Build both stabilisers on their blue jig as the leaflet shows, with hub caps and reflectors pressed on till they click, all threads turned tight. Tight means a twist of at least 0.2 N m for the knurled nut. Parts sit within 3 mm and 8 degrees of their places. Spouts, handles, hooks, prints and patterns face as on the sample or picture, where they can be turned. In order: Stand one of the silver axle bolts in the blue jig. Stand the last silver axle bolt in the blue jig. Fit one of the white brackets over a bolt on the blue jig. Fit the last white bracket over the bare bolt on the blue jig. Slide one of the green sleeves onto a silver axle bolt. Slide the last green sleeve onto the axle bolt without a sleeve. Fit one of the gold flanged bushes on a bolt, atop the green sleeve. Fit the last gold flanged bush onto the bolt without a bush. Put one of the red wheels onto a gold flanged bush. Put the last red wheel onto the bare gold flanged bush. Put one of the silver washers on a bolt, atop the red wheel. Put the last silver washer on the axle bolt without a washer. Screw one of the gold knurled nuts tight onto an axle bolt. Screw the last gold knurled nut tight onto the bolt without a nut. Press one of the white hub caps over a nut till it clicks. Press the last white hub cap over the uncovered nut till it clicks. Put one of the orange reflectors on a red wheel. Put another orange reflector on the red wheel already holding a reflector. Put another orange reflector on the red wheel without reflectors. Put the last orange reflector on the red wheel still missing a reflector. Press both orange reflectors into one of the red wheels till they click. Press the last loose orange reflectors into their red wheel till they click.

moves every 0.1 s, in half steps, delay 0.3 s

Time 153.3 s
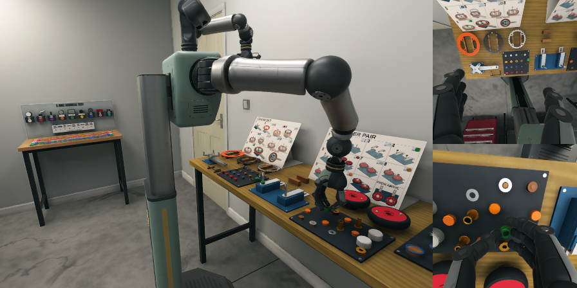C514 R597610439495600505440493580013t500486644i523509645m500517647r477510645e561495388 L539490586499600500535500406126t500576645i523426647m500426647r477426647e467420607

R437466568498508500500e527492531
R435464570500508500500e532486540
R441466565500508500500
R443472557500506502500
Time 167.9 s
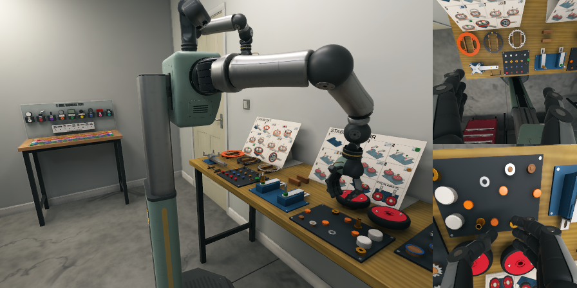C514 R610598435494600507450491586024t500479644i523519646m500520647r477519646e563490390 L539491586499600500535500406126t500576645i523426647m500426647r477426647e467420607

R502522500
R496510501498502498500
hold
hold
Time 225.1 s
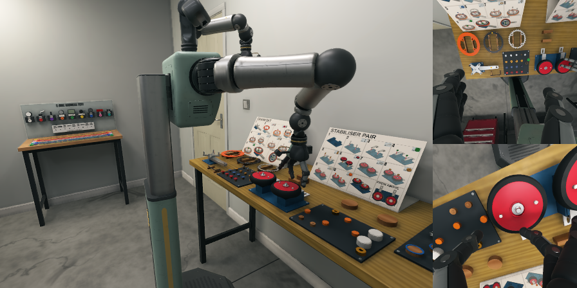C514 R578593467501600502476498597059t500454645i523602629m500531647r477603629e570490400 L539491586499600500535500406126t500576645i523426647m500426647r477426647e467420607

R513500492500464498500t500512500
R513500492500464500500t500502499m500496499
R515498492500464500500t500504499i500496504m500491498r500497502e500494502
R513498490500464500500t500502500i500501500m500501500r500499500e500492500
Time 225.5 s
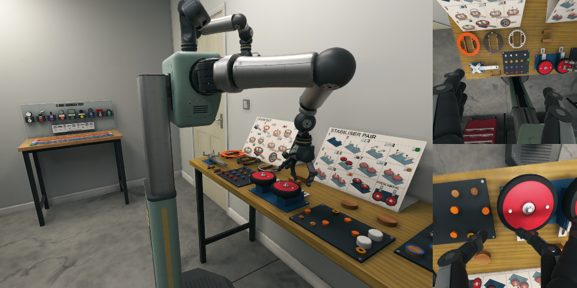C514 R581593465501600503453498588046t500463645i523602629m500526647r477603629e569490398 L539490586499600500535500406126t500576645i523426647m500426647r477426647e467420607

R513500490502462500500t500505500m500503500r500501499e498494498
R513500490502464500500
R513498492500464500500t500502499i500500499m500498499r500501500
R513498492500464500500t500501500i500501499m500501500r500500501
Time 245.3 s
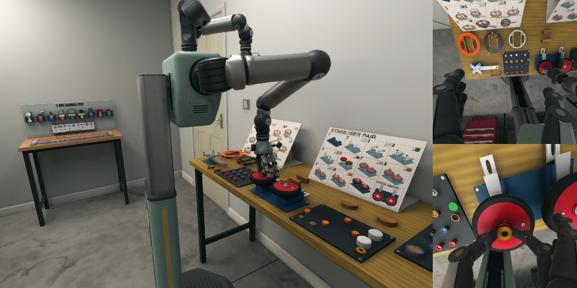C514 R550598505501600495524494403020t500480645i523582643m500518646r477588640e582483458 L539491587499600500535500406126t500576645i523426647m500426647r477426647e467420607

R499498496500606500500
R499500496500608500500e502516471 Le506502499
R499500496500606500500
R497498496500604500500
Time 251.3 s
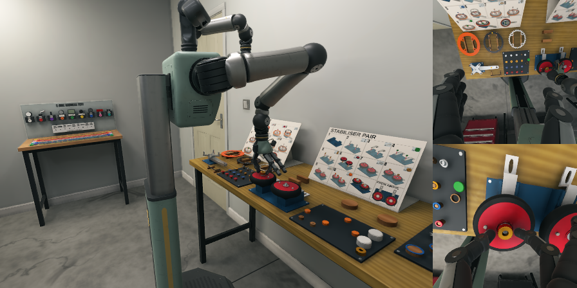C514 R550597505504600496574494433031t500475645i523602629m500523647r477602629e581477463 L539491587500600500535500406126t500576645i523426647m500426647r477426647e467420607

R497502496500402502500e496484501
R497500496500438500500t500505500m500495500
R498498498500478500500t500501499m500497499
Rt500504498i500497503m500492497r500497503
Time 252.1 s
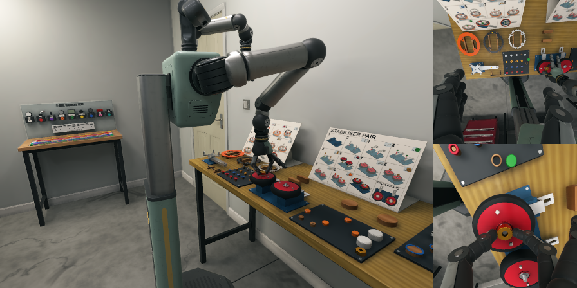C514 R550598505506600501597494525022t500479644i523601630m500519646r477602630e580473463 L539491587499600500535500406126t500576645i523426647m500426647r477426647e467420607

R498498498500564500500i500493505r500494505
R498498500500592500500i500493504r500494505
R498498500500604498500i500493504m500484494
R500498500502606498500i500493504
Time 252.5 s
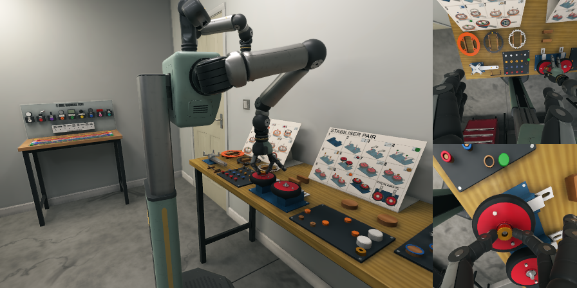C514 R550598505506600500600495507020t500480644i523594636m500518646r477594636e580474463 L539491586499600500535500406126t500576645i523426647m500426647r477426647e467420607

R500498500502606500500i500493504e503518492
R500498498500608500500i500493504m500485494
R500498498500606500500i500494503r500501499
R500498498500608500500
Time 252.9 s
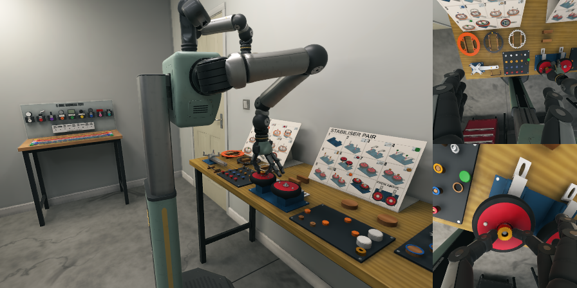C514 R550598505504600496576494435020t500480644i523586641m500518646r477588641e581478462 L539491587500600500535500406126t500576645i523426647m500426647r477426647e467420607

R500498498500606500500
R500498498500606498500e505516479
R500498498500606498500
R500498498500606500500
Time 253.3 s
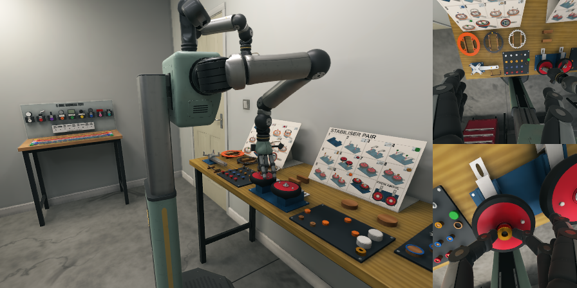C514 R550598505500600494506494400020t500480644i523579644m500518646r477585642e582483458 L539491587499600500535500406126t500576645i523426647m500426647r477426647e467420607

R499498496500606500500
R499498496500608500500e502516471 Le506502499
R497500496500608500500
R497498496500608500500
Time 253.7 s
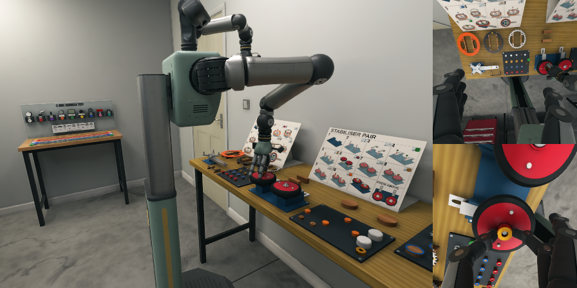C514 R550598505496600496433494426020t500480644i523579645m500518646r477585643e583487453 L539491587500600500535500406126t500576645i523426647m500426647r477426647e467420607

R497498496500604500500
R497500496500604500500e499514480
R498500498500606500500
R498498498500608500500
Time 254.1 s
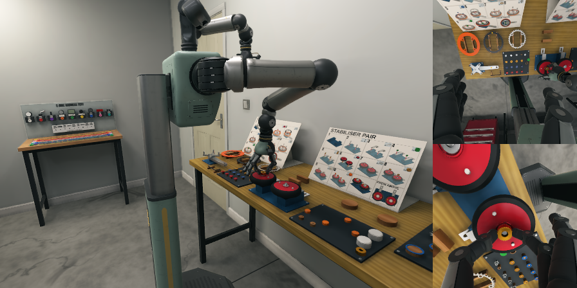C514 R550598504495600500400495498020t500480644i523579645m500518646r477584643e583492447 L539491586499600500535500406126t500576645i523426647m500426647r477426647e467420608

R498498498500606500500
R498498498500608500500
R498498498500608500500e499512494
R498498498500606500500
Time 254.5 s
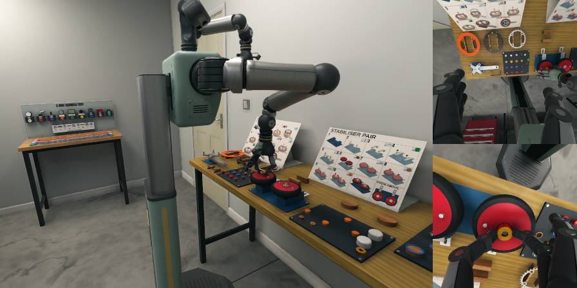C514 R550598504496600503429495570020t500480644i523579645m500518646r477584643e583495443 L539491586499600500535500406126t500576645i523426647m500426647r477426647e467420607

R496498501500606500500e500496514
R496498501500608500500t500507498i500499500m500489496r500503498e503486518
R498498500500608500500t500502499m500496499r500501499
R498498500500600500500t500499500i500501500m500501500r500501500e500506512
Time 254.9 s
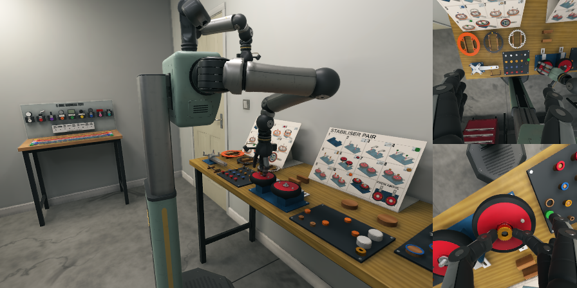C514 R550598504500600505501495600020t500480644i523579645m500518646r477584643e583499441 L539491586499600500535500406126t500576645i523426647m500426647r477426647e467420607

R498498498500562498500i500501500
Rt500499500m500501500r500502499
Rt500499500
R498498498500500500500t500497500i500504498m500503500r500504498
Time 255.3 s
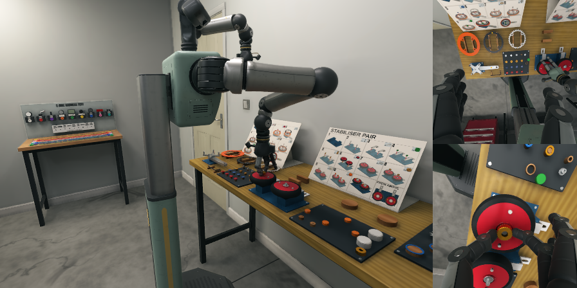C514 R550598504504600503568495573023t500479645i523579645m500519646r477583644e583498445 L539491586499600500535500406126t500576645i523426647m500426647r477426647e467420608

Rt500497500
Rt500498500
Ri500511493r500507496
Rt500499500i500513492r500512491
Ri500515490r500509493
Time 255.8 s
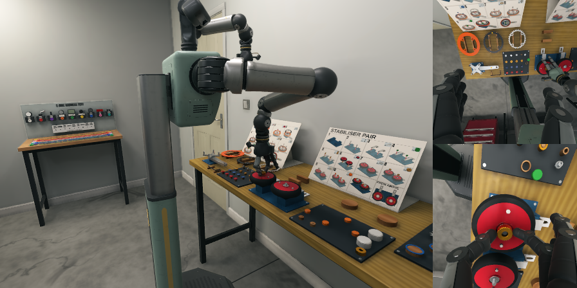C514 R550598504504600503571495570026t500477645i523581644m500521646r477586642e583498446 L539491586499600500535500406126t500576645i523426647m500426647r477426647e467420608

Ri500511492r500509493
Ri500508494r500508494
Ri500505496m500501500
hold
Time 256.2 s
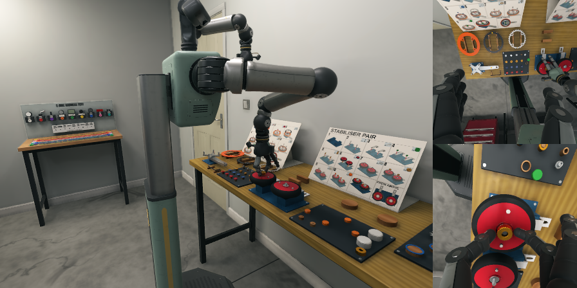C514 R550598504504600503571495570030t500475645i523594636m500523647r477594636e583498446 L539491586499600500535500406126t500576645i523426647m500426647r477426647e467420608

R498500500500498500500i500501499
R498498500500486500500r500502498
R500496498500466500500
R499496496500436500500i500502498
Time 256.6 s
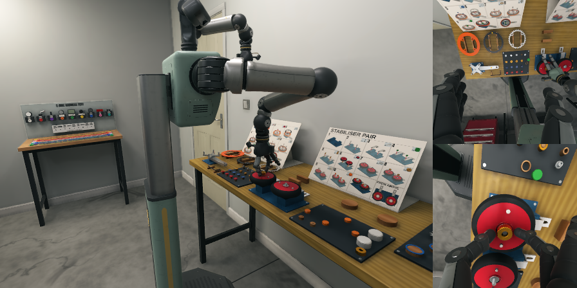C514 R550598504504600503571495570031t500475645i523602629m500524647r477601631e583498446 L539491586499600500535500406126t500576645i523426647m500426647r477426647e467420608

R497498496500410500500e502486488
R498498498500396502500r500503497
R500498498500392502500
R500498498500394500500e502482498
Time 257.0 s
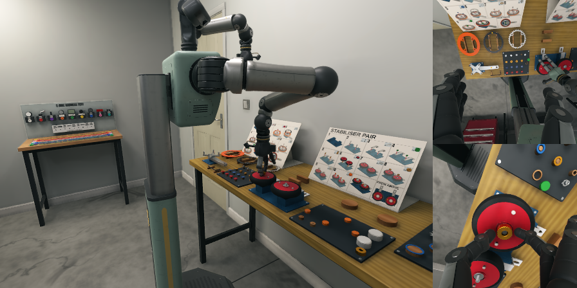C514 R550598504503600504542495591031t500475645i523601631m500524647r477601631e583498444 L539491586499600500535500406126t500576645i523426647m500426647r477426647e467420608

R498500498500394500500
R498500498500394500500
R498498498502394500500e501482508 Le504500497
R500498498500394500500
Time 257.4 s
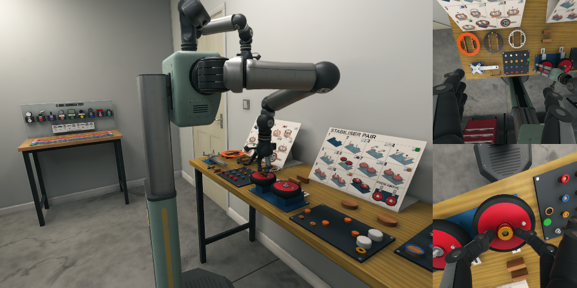C514 R550598504498600504464496593031t500475645i523601631m500524647r477601631e583494443 L539491586499600500535500406126t500576645i523426647m500426647r477426647e467420608

R500498500500394500500
R498498500500396500500e499480524
R498498500500394500500
R498498500500394500500
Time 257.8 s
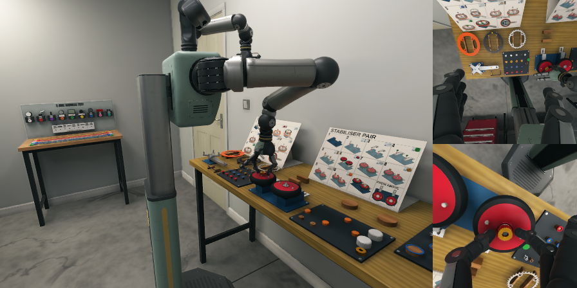C514 R550598504495600502408495539031t500475645i523601631m500524647r477601631e583490445 L539491586499600500535500406126t500576645i523426647m500426647r477426647e467420607

R498498500500394500500e498476529
R498498498500394500500
R498498498500394500500
R498500500500394500500e496476529
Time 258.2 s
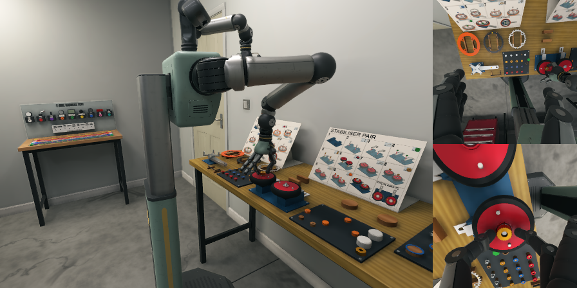C514 R550598505495600498408494461031t500475645i523601631m500524647r477601631e583486450 L539491586499600500535500406126t500576645i523426647m500426647r477426647e467420607

R498500500500392500500
R498498498500394500500
R496498499500394500500
R498498498500394500500e493478521
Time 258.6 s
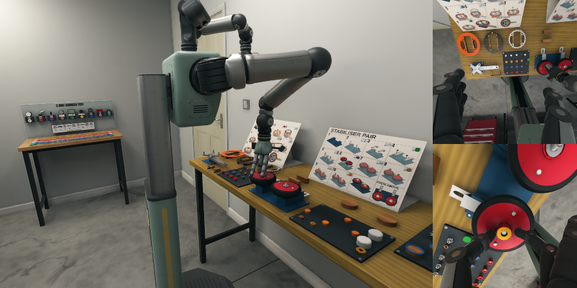C514 R550598505498600494464494407031t500475645i523601631m500524647r477601631e582481457 L539490586499600500535500406126t500576645i523426647m500426647r477426647e467420607

R498498498500394500500e500496502
R498498498500394500500
R497500496500396500500
R498500498500394500500e503508492
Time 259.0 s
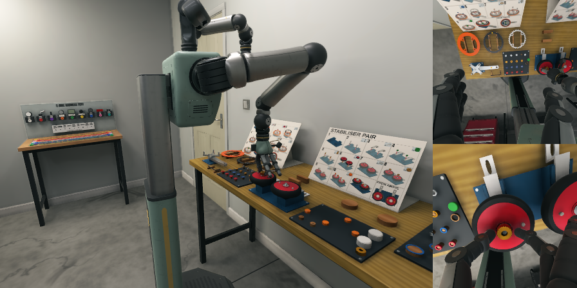C514 R550597505503600494543494410031t500475645i523601631m500524647r477601631e581477463 L539491587499600500535500406126t500576645i523426647m500426647r477426647e467420607

R498500498500394502500t500501500i500502498m500498500r500502498
R497502496500396502500t500504500m500495500
R497502496500400500500
R498500498500438500500t500504500i500502498m500495500
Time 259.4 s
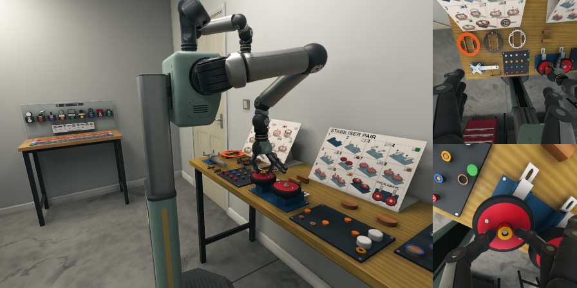C514 R550598505505600497594494467031t500475645i523601631m500524647r477601631e581477462 L539491587500600500535500406126t500576645i523426647m500426647r477426647e467420607

R498498498500478500500t500501500m500499500
Rt500503499i500501499m500493498r500502499
Rt500507497i500498502m500487495r500498501
R498500498500502500500t500509497i500495504m500484494r500495504
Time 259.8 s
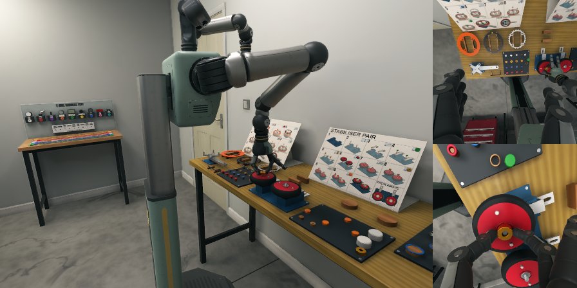C514 R550598505506600500597495524024t500478645i523601631m500520647r477600632e581476461 L539491586499600500535500406126t500576645i523426647m500426647r477426647e467420607

R498498498500514500500i500493506r500494505
R498498498500534500500t500510497i500493505m500484494r500494505
R498498500502566500500i500493505r500493505
R498498500502592500500t500509497i500494504r500493505
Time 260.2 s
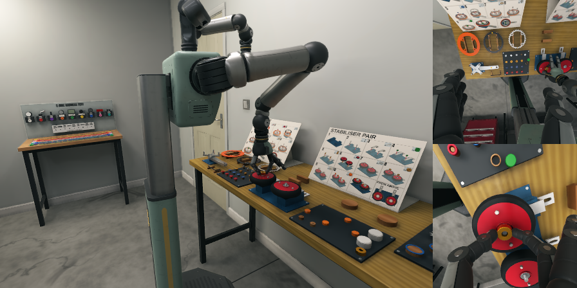C514 R550598505506600500597495522021t500480644i523597634m500518646r477597633e581476461 L539491586499600500535500406126t500576645i523426647m500426647r477426647e467420607

R500498500500604498500i500494504r500494504
R500498500500604498500r500495503
R498498500500606500500e503514493
R500498500500608500500
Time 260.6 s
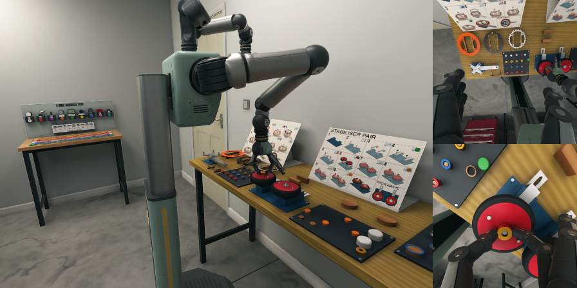C514 R550598505505600498595495469020t500480644i523589640m500518646r477590639e582479460 L539491586500600500535500406126t500576645i523426647m500426647r477426647e467420607

R500498498500608500500i500499501r500497502
R500498498502606500500
R500498498500606498500
R500498498500606500500i500502498e501518482
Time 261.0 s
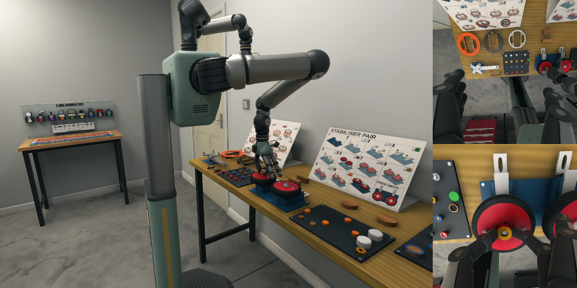C514 R550598505502600494543494410020t500480644i523586642m500518646r477586642e582483459 L539491587499600500535500406126t500576645i523426647m500426647r477426647e467420607

R499498496500606500500r500501499
R499498496500604500500
R499498496500606500500
R499498496500606500500r500498501e501516476
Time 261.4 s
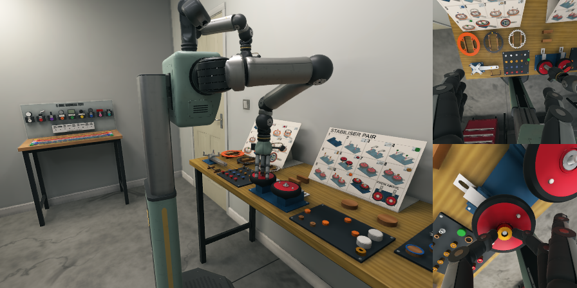C514 R550598505498600495465495407020t500480644i523585642m500518646r477583643e583487455 L539491587500600500535500406126t500576645i523426647m500426647r477426647e467420607

R497498496500608500500
R498498498500606500500
R497498496500606500500
R497498496500608500500e499518476
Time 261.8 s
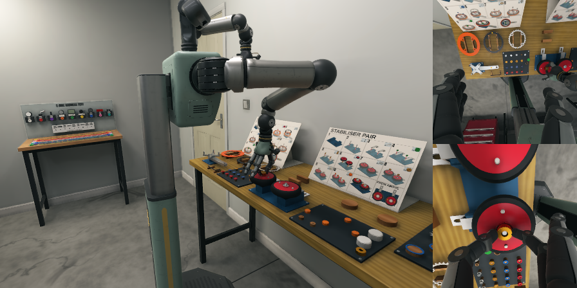C514 R550598504495600498408495460020t500480644i523583643m500518646r477584643e583492449 L539491586499600500535500406126t500576645i523426647m500426647r477426647e467420607

R498498498500606500500
R498498498500606500500
R498498498500606500500e498514488
R498498498500608500500
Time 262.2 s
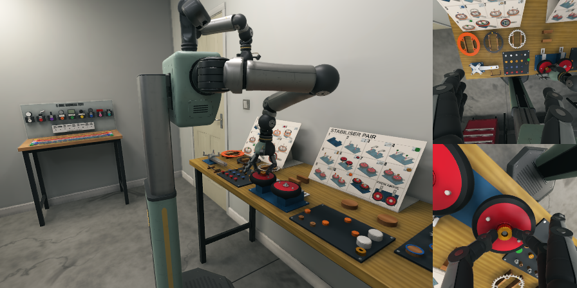C514 R550598504495600502408495538020t500480644i523583643m500518646r477582644e583496443 L539491586499600500535500406126t500576645i523426647m500426647r477426647e467420607

R498498498500606500500e501494504
R498498498500606500500e502484512
R496498501500606500500
R496498501500606500500t500507498i500504497m500489496r500499500e502498512
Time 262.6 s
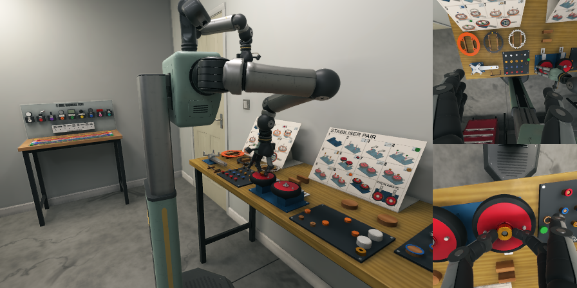C514 R550598504498600504464495593020t500480644i523583643m500518646r477582644e583500441 L539491586499600500535500406126t500576645i523426647m500426647r477426647e467420607

R498498500500606500500t500502499i500502499m500496499
R498498500500600500500t500499500i500501500m500501500r500501500e500504514
R496498501502560500500r500501500
R498498498500522498500t500499500m500501500
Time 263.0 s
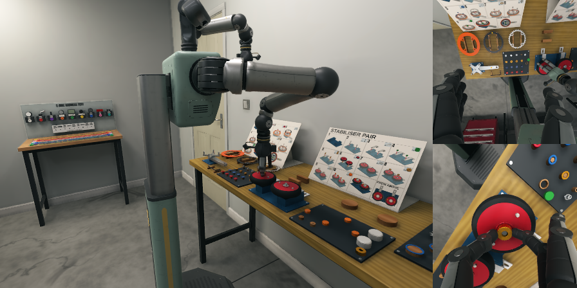C514 R550598504502600504542495591021t500480644i523583644m500518646r477581644e583498443 L539491586499600500535500406126t500576645i523426647m500426647r477426647e467420607

Rt500499500
R500498500500500500500t500497500i500503498m500503500r500503498
hold
R498500498
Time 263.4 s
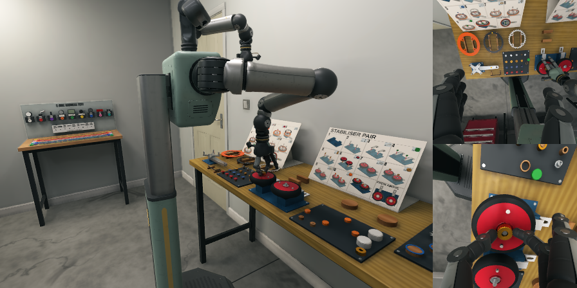C514 R550598504504600503572495569025t500478644i523584643m500520647r477582644e583499445 L539491586499600500535500406126t500576645i523426647m500426647r477426647e467420607

R498500498500496500500i500505497r500506496
R498498498500484500500i500510493r500511493
R498496498500468500500i500510493r500512491
R497496496500436500500i500509493r500511492
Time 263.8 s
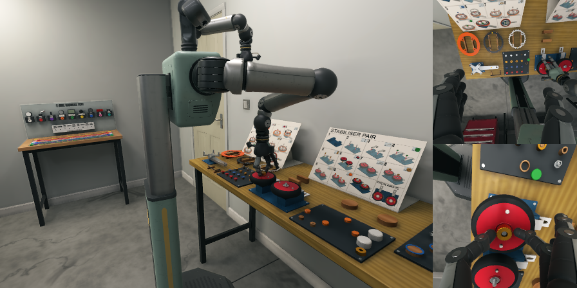C514 R550598505504600503572495569030t500476644i523586642m500523647r477585642e583499445 L539491586499600500535500406126t500576645i523426647m500426647r477426647e467420607

R499496496500408500500i500507494e501484490
R500498498500396500500i500507494r500507494
R500500498500392500500i500504496r500504496
R500500498500392500500r500503497e501484496
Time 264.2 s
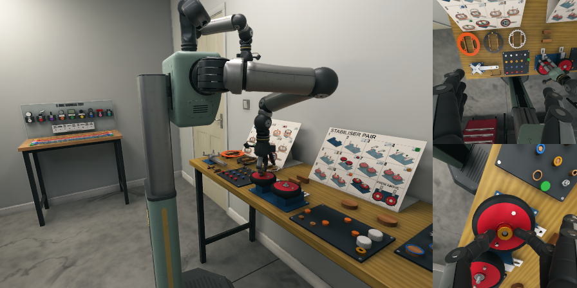C514 R550598504503600504543495590030t500475644i523597634m500523647r477597634e583498444 L539491586499600500535500406126t500576645i523426647m500426647r477426647e467420607

R498498498500394500500i500504496
R498498498500392500500i500502498
R498498498500392502500i500505496e501480508
R500498498500394500500i500502498
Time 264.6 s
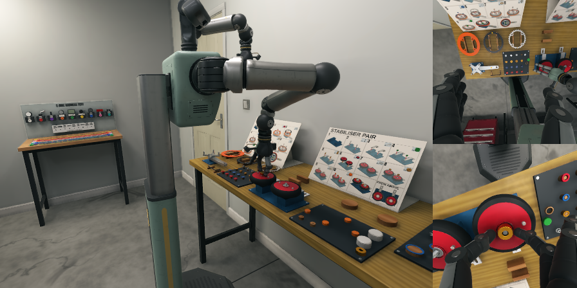C514 R550598504499600504465495593030t500475644i523598633m500523647r477602630e583495443 L539490586499600500535500406126t500576645i523426647m500426647r477426647e467420607

R500500500500394500500
R498500500500394500500i500504496e500478526
R498498498500392500500i500504496
R498496500500392500500i500507494
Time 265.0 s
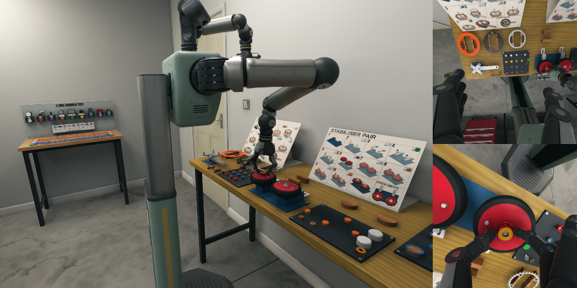C514 R550598504495600502408495539030t500475644i523599633m500523647r477603629e583491445 L539491586499600500535500406126t500576645i523426647m500426647r477426647e467420607

R498498500500392500500
R498500500500394500500i500504496e497478533
R496500499500396500500
R498498500502394500500
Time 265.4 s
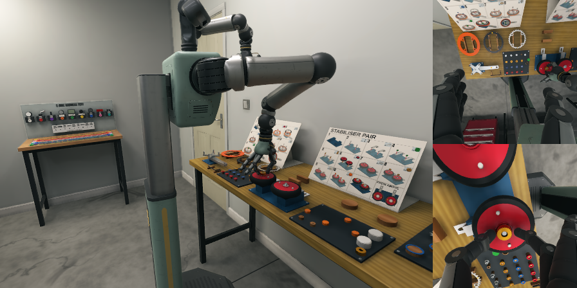C514 R550598504495600497409494460030t500475644i523600632m500523647r477603629e583486450 L539491586499600500535500406126t500576645i523426647m500426647r477426647e467420607

R496498501500392500500
R498498498500392500500e494476527
R498498498500394500500
R498498498500394500500
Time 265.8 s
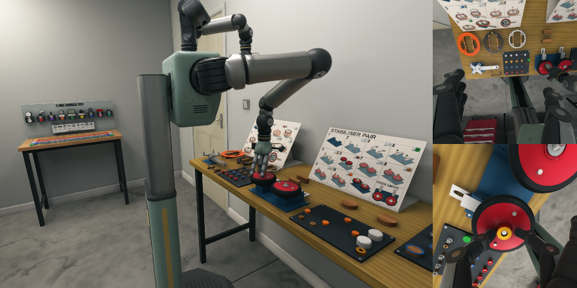C514 R550598505498600495465495407030t500475644i523602629m500523647r477603629e583482457 L539491587499600500535500406126t500576645i523426647m500426647r477426647e467420607

R498500498500396500500e499500506
R498500498500394500500
R497500496500392500500t500501500m500498500
R497502496500394500500t500504500m500495500e501496496
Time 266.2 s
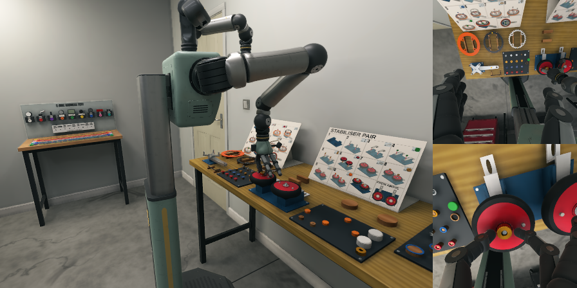C514 R550598505502600494543494410030t500475644i523602629m500523647r477603629e581477462 L539491587499600500535500406126t500576645i523426647m500426647r477426647e467420607

R498502498500402500500e506514483
R498500498500438500500m500495500
R498498498500478500500t500499500m500499499
Rt500503499i500499502m500493497r500498502
